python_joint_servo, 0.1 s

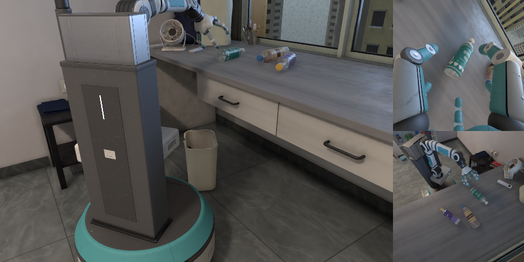R joints 4 -5 97 -16 41 124, 654 -91 898, 71 -24 -66, -45 -88 -16, 131, tips 0 -73 147, 69 -22 147, 43 59 147, -43 60 147, -70 -22 147. Torso joints 223. Camera -900 -656 1111, 83 37 -41, 39 -92 -3
arm.servo_j([0.076, -0.080, 1.696, -0.286, 0.715, 2.172])
arm.gripper.move(0.131)
arm.move_thumb(0.000, -0.073, 0.147)
arm.move_index(0.069, -0.022, 0.147)
arm.move_middle(0.043, 0.059, 0.147)
arm.move_ring(-0.043, 0.060, 0.147)
arm.move_little(-0.070, -0.022, 0.147)
torso.move(0.223)

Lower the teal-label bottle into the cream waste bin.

arm.servo_j([0.113, -0.051, 1.677, -0.262, 0.688, 2.217])
arm.move_thumb(0.000, -0.074, 0.147)
arm.move_index(0.070, -0.022, 0.147)
arm.move_ring(-0.044, 0.060, 0.147)
